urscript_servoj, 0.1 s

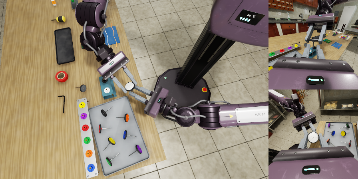R joints 96 105 -109 110 -41 43 55, 418 -340 202, 38 77 -51, 84 -51 -16, 39. L joints 65 1 -100 70 1 28 64, 422 -319 178, -17 -98 -10, -99 17 0, 22. Torso joints 744. Camera 618 -242 703, -36 -14 -92, -34 94 -1
servoj([1.6677, 1.8281, -1.8993, 1.9268, -0.7076, 0.7433, 0.9572]) # right
rq_move(165) # right
servoj([1.1403, 0.0179, -1.7487, 1.2145, 0.0183, 0.4892, 1.1237]) # left
rq_move(205) # left
set_torso([0.744])

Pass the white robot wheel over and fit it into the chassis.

servoj([1.6611, 1.8361, -1.8853, 1.9275, -0.7284, 0.7308, 0.9494]) # right
rq_move(189) # right
servoj([1.1484, 0.0878, -1.7450, 1.2888, 0.0132, 0.4851, 1.1173]) # left
